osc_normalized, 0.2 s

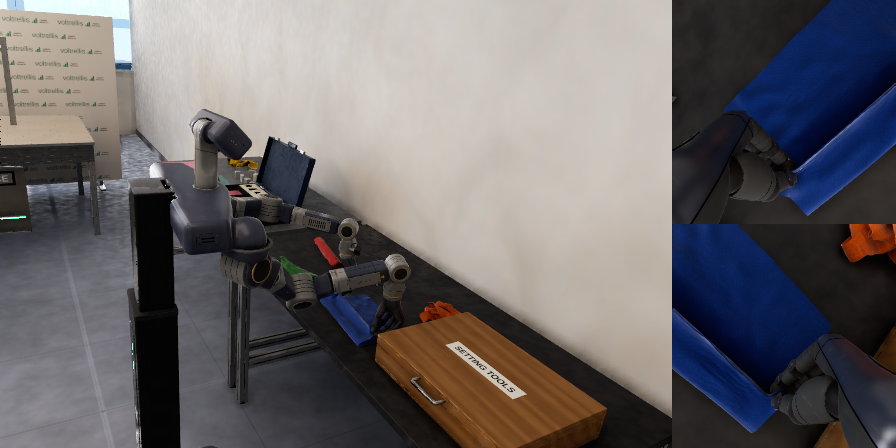R 537 -133 889, -57 0 -82, 81 17 -56, 0, tips 14 41 125, 21 52 126, 4 48 126, -13 47 121, -28 48 110. L 537 123 890, -58 0 -82, -80 18 57, 0, tips 13 -39 125, 19 -50 125, 4 -48 126, -13 -47 121, -27 -49 109. Base. Camera -288 -1385 1799, 43 83 -35, 90 -43 8

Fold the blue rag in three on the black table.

[0.041, -0.003, -0.057, -0.003, 0.106, 0.001, 1.00, 0.000, 0.000, 0.000, 0.000, 0.000, 0.000, 0.000, 0.000, 0.000, 0.000, 0.000, 0.000, 0.000, 0.000, 0.000, 0.044, 0.001, -0.061, 0.010, 0.095, -0.002, 1.00, 0.000, 0.000, 0.000, 0.000, 0.000, 0.000, 0.000, 0.000, 0.000, 0.000, 0.000, 0.000, 0.000, 0.000, 0.000, 0.000, 0.000, 0.000]
